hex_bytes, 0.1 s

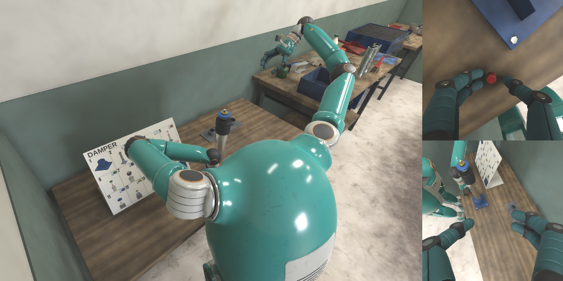R 291 434 1029, -59 77 -26, -39 1 92, 62, tips 0 -40 139, 12 39 140, -12 39 140. L 39 900 660, 0 100 0, 100 0 -7, 34, tips 0 26 145, 12 -24 146, -12 -25 146. Base. Camera 921, 3 66 75, 100 -5 0

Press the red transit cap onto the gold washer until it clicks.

80080080080080080082A800800800800800800800800800800800800800800800C018007E77FF8008247FE8008227FE800800800
